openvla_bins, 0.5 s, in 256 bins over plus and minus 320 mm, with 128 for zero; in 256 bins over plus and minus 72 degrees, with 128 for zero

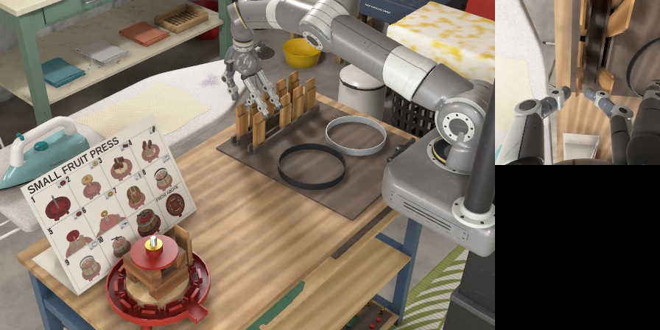R -19 -209 2083, -3 77 64, 76 43 -49, 23, tips 0 -24 176, 30 123 159, 0 22 178, -30 125 157. Base. Camera 1266, 0 -79 -61

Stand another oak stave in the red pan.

128 137 135 128 129 129 19 128 130 128 128 128 128 128 126 128 128 128 128 128 128 128
